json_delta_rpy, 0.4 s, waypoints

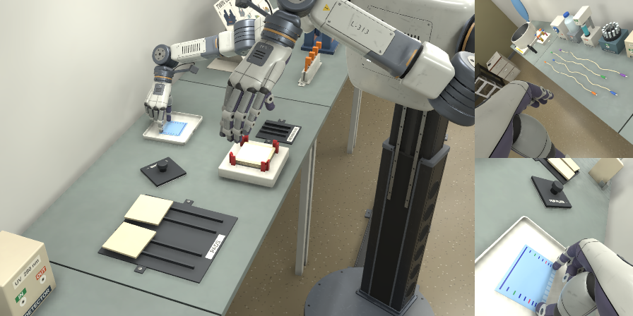R 223 -731 19, 0 1 -100, 89 45 0, 36, tips 15 11 124, 15 82 125, 6 44 74, -10 40 66, -22 40 60. L 625 -14 517, 0 0 -100, -100 0 0, 96, tips 15 12 123, 21 -106 124, 4 -106 125, -13 -107 122, -28 -104 102. Base. Camera 1282 550 1051, -60 -54 -58, -66 75 -2

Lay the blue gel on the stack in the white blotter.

{"right": {"position": {"x": 0.0, "y": 0.0, "z": -6.2}, "rotation": {"roll": -0.3, "pitch": 0.1, "yaw": 0.1}, "grip": 0.39, "thumb": {"thumb_x": -0.3, "thumb_y": 0.3, "thumb_z": 0.0}, "index": {"index_x": 0.0, "index_y": 0.3, "index_z": 0.0}, "middle": {"middle_x": 0.8, "middle_y": 0.0, "middle_z": 0.1}, "ring": {"ring_x": 0.0, "ring_y": 0.0, "ring_z": -0.7}, "little": {"little_x": 0.2, "little_y": 0.0, "little_z": 0.1}}, "left": {"position": {"x": -0.1, "y": 0.0, "z": 0.0}}}
